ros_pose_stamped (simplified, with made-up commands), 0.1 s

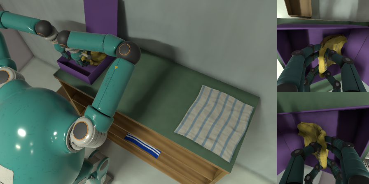R 431 96 922, 34 9 -94, -94 0 -34, 5, tips 0 -11 144, 12 10 145, -12 11 146. L 431 180 923, 34 -11 -93, 94 0 34, 5, tips 0 11 145, 12 -11 146, -12 -11 146. Base. Camera -45 -585 1758, 44 34 -83, 54 -84 -6
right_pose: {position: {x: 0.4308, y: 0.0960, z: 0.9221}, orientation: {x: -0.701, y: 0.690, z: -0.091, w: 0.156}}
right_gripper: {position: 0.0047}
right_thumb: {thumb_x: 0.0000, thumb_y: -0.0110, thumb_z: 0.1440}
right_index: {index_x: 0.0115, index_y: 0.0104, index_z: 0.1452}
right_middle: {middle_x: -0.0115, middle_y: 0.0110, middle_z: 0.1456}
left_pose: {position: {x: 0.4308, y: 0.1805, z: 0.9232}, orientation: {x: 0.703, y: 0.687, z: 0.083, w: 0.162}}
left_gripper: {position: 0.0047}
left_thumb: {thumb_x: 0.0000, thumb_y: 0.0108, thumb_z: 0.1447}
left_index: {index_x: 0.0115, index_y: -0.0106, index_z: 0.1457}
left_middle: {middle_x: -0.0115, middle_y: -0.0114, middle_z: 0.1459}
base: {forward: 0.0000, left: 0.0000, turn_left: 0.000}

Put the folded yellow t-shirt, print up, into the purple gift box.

right_pose: {position: {x: 0.4257, y: 0.0964, z: 0.9200}, orientation: {x: -0.702, y: 0.691, z: -0.083, w: 0.149}}
right_gripper: {position: 0.0000}
right_thumb: {thumb_x: 0.0000, thumb_y: -0.0005, thumb_z: 0.1392}
right_index: {index_x: 0.0115, index_y: 0.0028, index_z: 0.1423}
right_middle: {middle_x: -0.0115, middle_y: 0.0024, middle_z: 0.1424}
left_pose: {position: {x: 0.4256, y: 0.1808, z: 0.9215}, orientation: {x: 0.704, y: 0.689, z: 0.076, w: 0.155}}
left_gripper: {position: 0.0000}
left_thumb: {thumb_x: 0.0000, thumb_y: -0.0012, thumb_z: 0.1394}
left_index: {index_x: 0.0115, index_y: -0.0011, index_z: 0.1418}
left_middle: {middle_x: -0.0115, middle_y: -0.0023, middle_z: 0.1424}
base: {forward: 0.0000, left: -0.0001, turn_left: 0.000}
